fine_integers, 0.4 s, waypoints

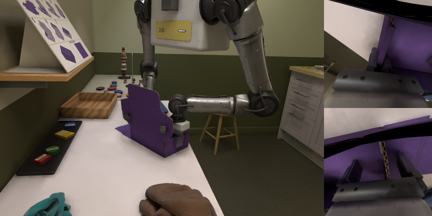R 118 -137 17, 6 -1 -100, 9 -100 1, 90. L 91 71 44, 0 7 -100, 10 -99 -7, 11. Base. Camera 703 710 507, -60 -73 -33, -78 62 4
11828,-13696,1687,31284,1463,857,8984,9126,7058,4383,-30636,-1497,-84,1051,0,0,0

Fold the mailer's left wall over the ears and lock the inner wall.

11760,-13523,1570,31349,1492,955,9040,9066,6707,4266,-30204,-1498,-27,854,7,-29,9
